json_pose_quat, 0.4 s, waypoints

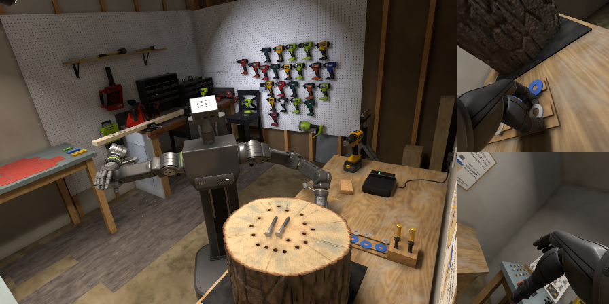R 419 -370 1100, 64 0 -77, 77 0 64, 81, tips 13 -10 103, 18 89 104, 3 90 105, -11 90 102, -24 88 86. L 298 458 722, 0 0 -100, -92 40 0, 23, tips 13 -21 105, 20 -56 106, 5 -57 105, -8 -34 51, -17 -33 47. Base. Camera 1349 65 1566, -92 2 -38, 7 99 -12
{"right": {"position": [0.419, -0.370, 1.100], "rotation": [0.242, 0.664, 0.665, 0.242], "gripper": 0.081, "thumb": [0.013, -0.010, 0.103], "index": [0.018, 0.089, 0.104], "middle": [0.003, 0.090, 0.105], "ring": [-0.011, 0.090, 0.102], "little": [-0.024, 0.088, 0.086]}, "left": {"position": [0.298, 0.458, 0.722], "rotation": [0.001, 0.549, -0.836, 0.002], "gripper": 0.023, "thumb": [0.013, -0.021, 0.105], "index": [0.020, -0.056, 0.106], "middle": [0.005, -0.057, 0.105], "ring": [-0.008, -0.034, 0.051], "little": [-0.017, -0.033, 0.047]}, "base": [0.000, 0.000, 0.000]}

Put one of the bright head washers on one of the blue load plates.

{"left": {"position": [0.302, 0.453, 0.737], "gripper": 0.008, "thumb": [0.014, -0.028, 0.103], "index": [0.020, -0.053, 0.105], "middle": [0.005, -0.054, 0.105], "ring": [-0.008, -0.034, 0.050], "little": [-0.017, -0.033, 0.045]}}
